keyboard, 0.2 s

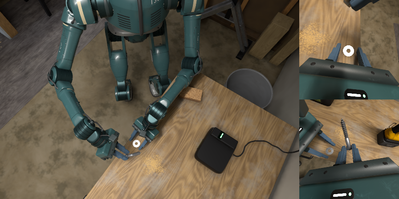R -93 851 104, 64 68 -35, -16 -33 -93, 18. L -52 933 168, -45 74 -49, -73 0 68, 50. Camera 954, 1 92 38, 100 -1 0

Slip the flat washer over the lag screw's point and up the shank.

R> x18 L> f2 s1
